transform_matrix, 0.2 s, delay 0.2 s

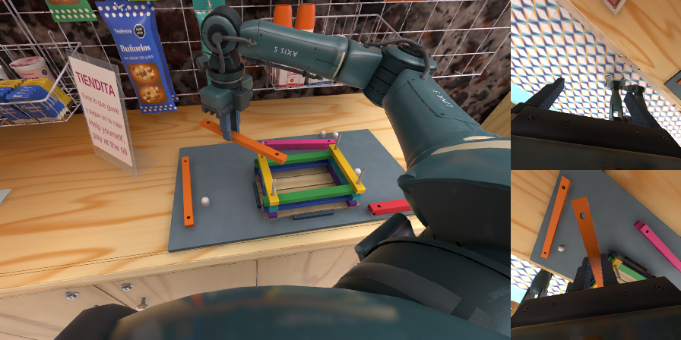R 484 -235 165, 2 0 -100, 36 -93 0, 19. L 420 419 337, 0 0 -100, 0 -100 0, 110. Base. Head -34 46. Camera 97 -45 474, 58 -39 -71, -56 -83 0
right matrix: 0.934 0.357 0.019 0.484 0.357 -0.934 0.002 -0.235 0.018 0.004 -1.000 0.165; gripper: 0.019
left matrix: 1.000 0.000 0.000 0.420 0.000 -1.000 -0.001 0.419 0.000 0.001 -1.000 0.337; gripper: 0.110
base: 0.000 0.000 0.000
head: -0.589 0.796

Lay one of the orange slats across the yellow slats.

right matrix: 0.581 0.814 0.010 0.428 0.814 -0.581 0.000 -0.332 0.006 0.008 -1.000 0.172; gripper: 0.000
left matrix: 1.000 0.000 0.000 0.420 0.000 -1.000 0.000 0.419 0.000 0.000 -1.000 0.337
